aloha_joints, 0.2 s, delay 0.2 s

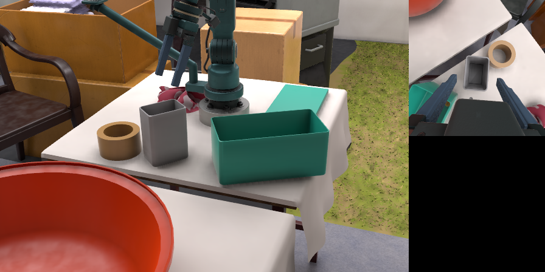R joints -15 -9 110 -19 66 60, 257 -45 217, 30 -24 -92, -63 -78 0, 80. Camera 1275 479 632, -82 -35 -45, -38 93 -3
[-0.257, -0.156, 1.922, -0.339, 1.156, 1.042, 1.00]

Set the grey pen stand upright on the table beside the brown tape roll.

[-0.271, -0.161, 1.856, -0.333, 1.231, 1.031, 1.00]
